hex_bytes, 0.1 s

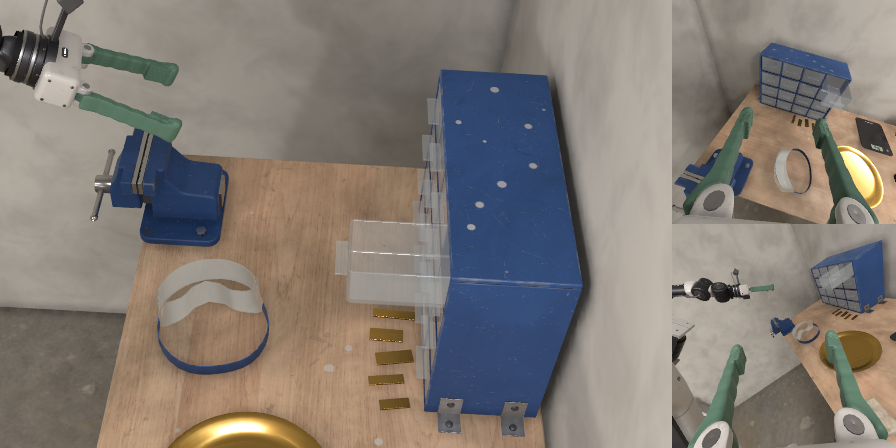R -289 863 414, 24 18 95, 89 34 -29, 124. L -181 845 979, 89 44 12, 14 -1 -99, 96. Camera 2100, 3 74 67, 100 -4 0

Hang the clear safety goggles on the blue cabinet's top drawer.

8008008008008008000006FA81A8CA7E97817FA559
